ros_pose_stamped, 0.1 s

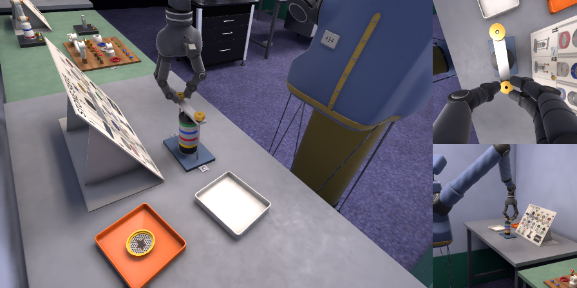R 678 -118 1000, -1 1 -100, 98 -21 -1, 15, tips 0 -19 176, 15 18 178, -15 18 177. Base. Camera 968 431 1347, -47 -60 -65, -82 56 8
pose: {position: {x: 0.6780, y: -0.1184, z: 1.0003}, orientation: {x: -0.777, y: -0.629, z: 0.000, w: 0.004}}
gripper: {position: 0.0146}
thumb: {thumb_x: 0.0000, thumb_y: -0.0192, thumb_z: 0.1762}
index: {index_x: 0.0152, index_y: 0.0181, index_z: 0.1777}
middle: {middle_x: -0.0152, middle_y: 0.0178, middle_z: 0.1770}
base: {forward: 0.0000, left: 0.0000, turn_left: 0.000}

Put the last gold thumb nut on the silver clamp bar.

pose: {position: {x: 0.6785, y: -0.1181, z: 1.0000}, orientation: {x: -0.783, y: -0.623, z: 0.000, w: 0.005}}
gripper: {position: 0.0005}
thumb: {thumb_x: 0.0000, thumb_y: -0.0060, thumb_z: 0.1710}
index: {index_x: 0.0152, index_y: 0.0051, index_z: 0.1726}
middle: {middle_x: -0.0152, middle_y: 0.0092, middle_z: 0.1743}
